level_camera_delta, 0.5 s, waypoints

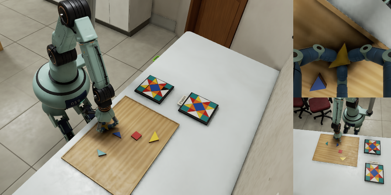R -130 1024 765, -1 100 0, 47 0 88, 20, tips 0 -18 133, 16 9 133, -16 9 133. Base. Camera 1036, 6 72 69, 100 -8 0

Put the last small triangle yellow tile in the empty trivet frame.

R500500500500500500483t500506496i492495494m508495494 B500500500
